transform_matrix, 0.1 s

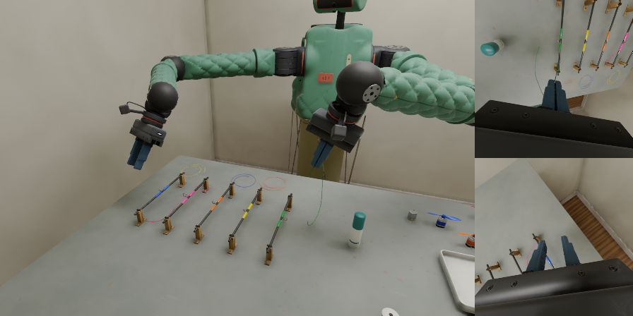R 894 -605 950, 49 -30 -82, -53 -85 0, 30. L 878 -99 994, -15 -28 -95, -34 -88 32, 1. Camera 1506 -152 1304, -87 -21 -44, -22 97 -2
right matrix: 0.694 -0.527 0.490 0.894 -0.432 -0.850 -0.302 -0.605 0.576 -0.002 -0.818 0.950; gripper: 0.030
left matrix: 0.929 -0.341 -0.147 0.878 -0.370 -0.885 -0.285 -0.099 -0.033 0.319 -0.947 0.994; gripper: 0.001

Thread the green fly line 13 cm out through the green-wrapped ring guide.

right matrix: 0.695 -0.527 0.489 0.895 -0.432 -0.850 -0.302 -0.605 0.575 -0.002 -0.818 0.949
left matrix: 0.872 -0.450 -0.191 0.882 -0.488 -0.830 -0.271 -0.110 -0.036 0.330 -0.943 0.950; gripper: 0.004
